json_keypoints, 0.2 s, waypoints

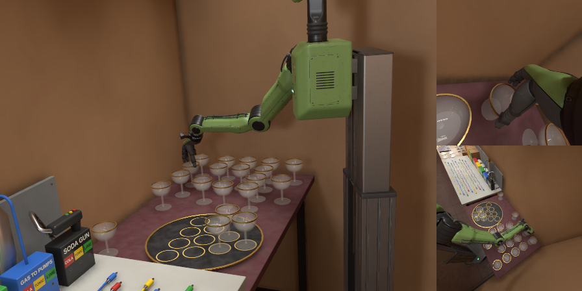R 556 -534 117, 0 0 -100, 47 -88 0, 91, tips 15 -6 125, 24 100 126, 6 100 126, -10 40 66. Base. Camera 318 1517 774, 5 -96 -28, -100 -3 -8
{"arm": {"points": [556.1, -533.4, 236.6, 529.9, -484.4, 116.6, 581.9, -582.9, 116.7], "thumb": [15.2, -6.3, 124.7], "index": [24.1, 99.7, 125.8], "middle": [6.4, 100.4, 125.5], "ring": [-9.9, 40.4, 65.7]}, "base": [0.0, 0.0, 0.000]}

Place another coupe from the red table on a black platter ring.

{"arm": {"points": [556.2, -533.6, 227.4, 535.4, -496.6, 107.4, 576.5, -571.2, 107.5], "thumb": [15.1, 3.9, 124.6], "index": [24.1, 88.7, 125.8], "middle": [6.4, 90.1, 125.5], "ring": [-9.9, 40.2, 65.6]}}
